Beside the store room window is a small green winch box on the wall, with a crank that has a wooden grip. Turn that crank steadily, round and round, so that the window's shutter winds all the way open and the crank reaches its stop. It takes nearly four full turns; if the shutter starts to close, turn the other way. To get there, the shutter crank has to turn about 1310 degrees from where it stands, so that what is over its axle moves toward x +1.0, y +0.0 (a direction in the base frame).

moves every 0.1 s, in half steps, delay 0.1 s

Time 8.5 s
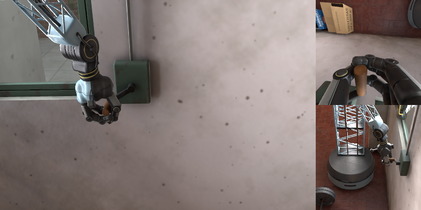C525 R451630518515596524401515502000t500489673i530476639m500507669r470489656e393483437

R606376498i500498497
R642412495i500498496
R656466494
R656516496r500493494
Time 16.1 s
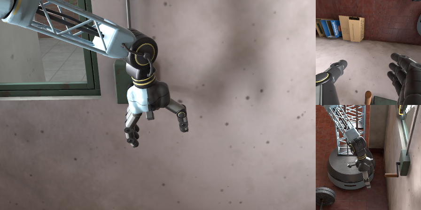C525 R496624480517595525402518502120t500427676i530571678m500570678r470571678e397509404

hold
hold
hold
hold
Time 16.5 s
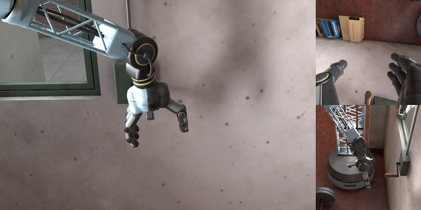C525 R496624480517595525402517502120t500427676i530571678m500570678r470571678e397509404

R500500500
done
